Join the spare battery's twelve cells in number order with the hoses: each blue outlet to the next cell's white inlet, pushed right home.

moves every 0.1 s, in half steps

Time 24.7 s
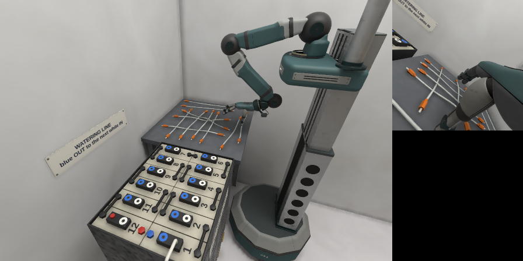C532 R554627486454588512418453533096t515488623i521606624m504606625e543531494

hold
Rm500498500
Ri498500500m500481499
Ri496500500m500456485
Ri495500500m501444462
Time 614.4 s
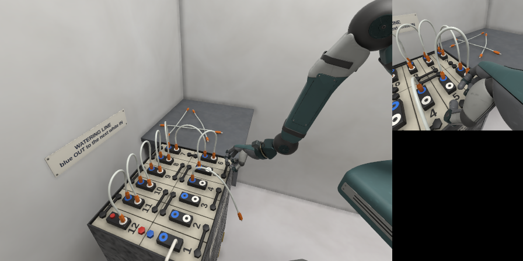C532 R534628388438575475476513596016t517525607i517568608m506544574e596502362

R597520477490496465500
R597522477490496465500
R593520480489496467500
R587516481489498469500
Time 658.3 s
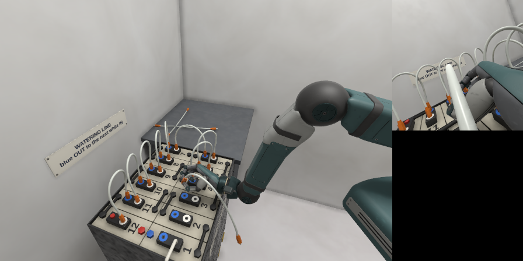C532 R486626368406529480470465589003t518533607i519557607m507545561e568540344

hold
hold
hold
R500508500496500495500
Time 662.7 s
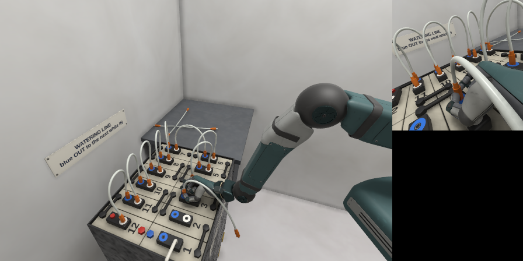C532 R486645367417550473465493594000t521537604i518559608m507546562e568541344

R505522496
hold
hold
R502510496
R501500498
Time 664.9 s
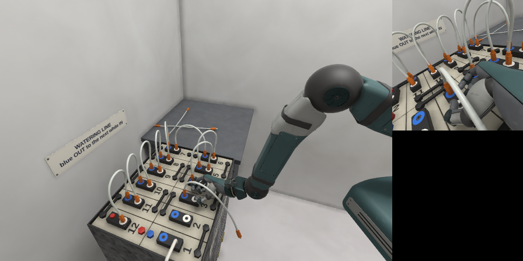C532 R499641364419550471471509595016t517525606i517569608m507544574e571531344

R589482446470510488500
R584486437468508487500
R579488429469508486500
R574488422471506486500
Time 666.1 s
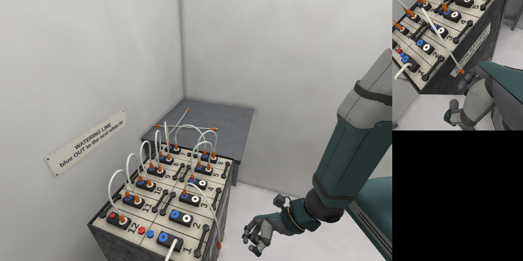C532 R535635313435554447491564576016t517526606i517568608m507544574e582503319

R519492401485494478500
R521492416489494483500
R520492434493494487500
R517494457496496491500
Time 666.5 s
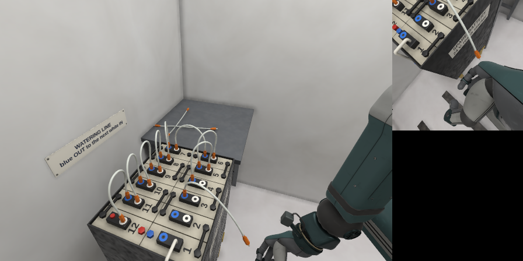C532 R539634298443557441496570571016t517526606i517568608m507544574e586498309

R508496477
hold
hold
hold
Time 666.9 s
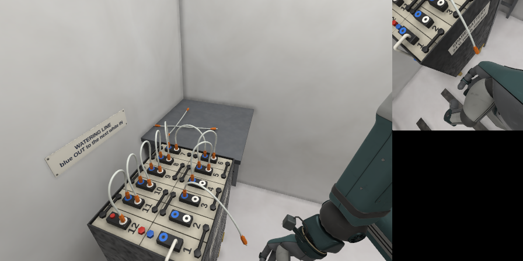C532 R540634296444558440497570571016t517526606i517568608m507544574e587497307

hold
R499502502
R495512518504500502500
R490526535505498503500
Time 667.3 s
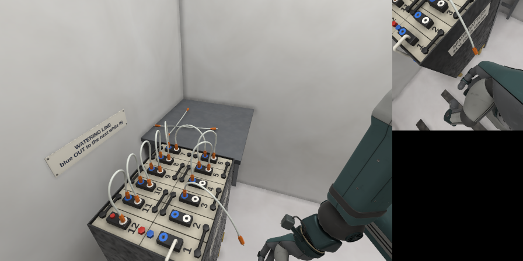C532 R539635298444558441496569572016t517526606i517568608m507544574e586498308

R480540558511498506500
R473548574513496505500
R475550584515496506500
R484550589517496507500
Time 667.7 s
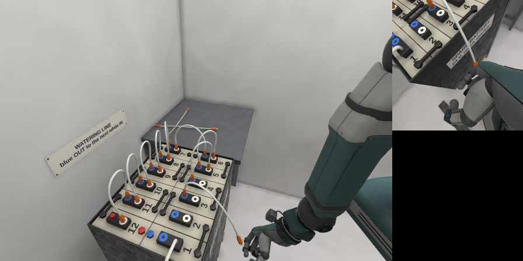C532 R534645313443561445491562578016t517526606i517568608m507544574e578507316

R497550594518498505500
R508550593519498503500
R527548589519498503500
R543548580519498503500
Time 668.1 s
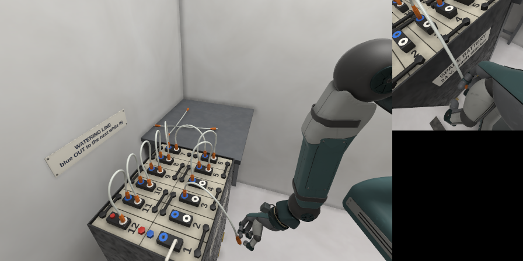C532 R537655331443566452488551585016t517526606i517568608m507544574e572518329

R552544563517496502500
R550538543515496501500
R538528523512496499500
R524520511507496499500
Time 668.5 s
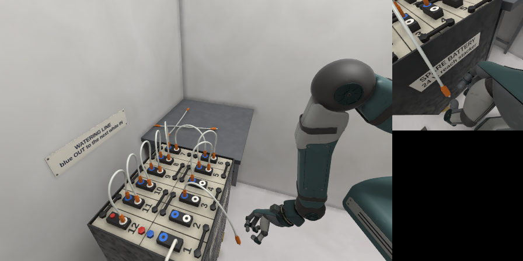C532 R546663338444570456485543589016t517526606i517568608m507544574e570528339

R512510504
hold
hold
R500500500
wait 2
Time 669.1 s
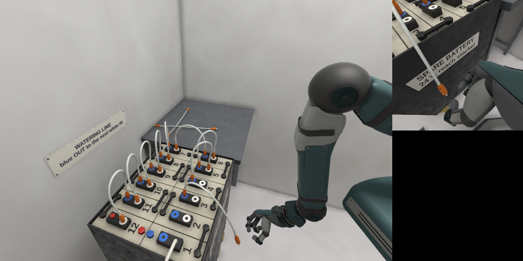C532 R547664338444571457484543589016t517526606i517568608m507544574e570529340

hold
R500500500
hold
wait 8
R487516502505496507500
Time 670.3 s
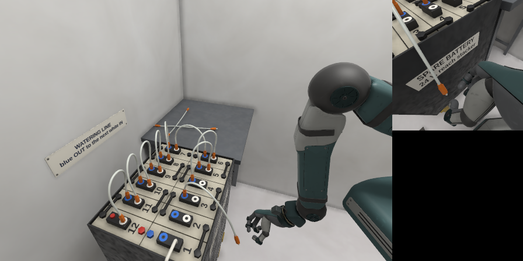C532 R547664338444570457484542589016t517526606i517568608m507544574e570529340

R476530507508494514500
R468540508511494517500
R464538508511494517500
R465530502508494514500
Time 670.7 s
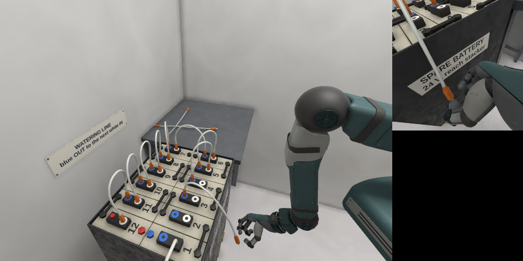C532 R539672340438567459475533591016t517526606i517568608m507544574e566541340

R468520496505494507500
R475512496
R484506496500498500500
R492502498500498500500
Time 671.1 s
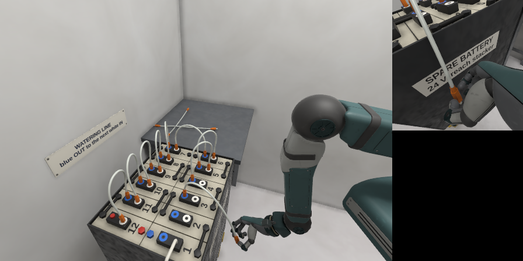C532 R535674339438566458472532591016t517526606i517568608m507544574e565545339

hold
hold
R500498500
Rt500504501i500495500
hold
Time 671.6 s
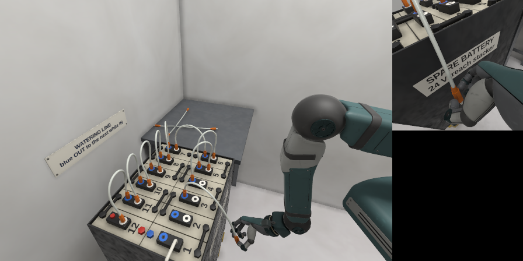C532 R534674339438566458472531591013t517527607i517566608m507544574e565545339

Rt500503500i500495500
Rt500502500i501495500
Rt500502500i501495500
Rt500502500i501495500
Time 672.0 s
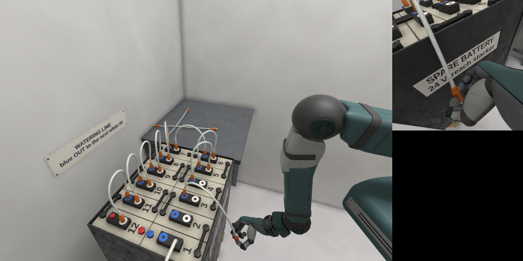C532 R534674339438566458472531591007t517530607i518560608m507544574e565545339

Rt500503500i500495500
Rt500504500i500495500
Rt500499499i500499499
Rt501509495i502491494m500500499
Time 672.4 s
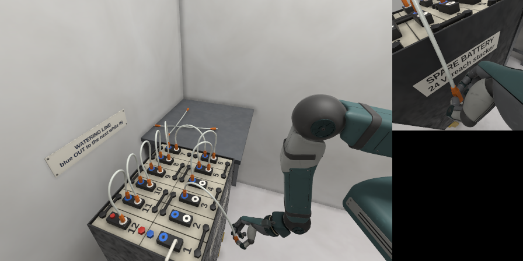C532 R534674339438566458472531591004t517531607i518558608m507544574e565545339

Rt503519488i504482486m500500497
Rt504526484i506477482
Rt503524485m500500497
R500496500t502524485i505475481m500500497
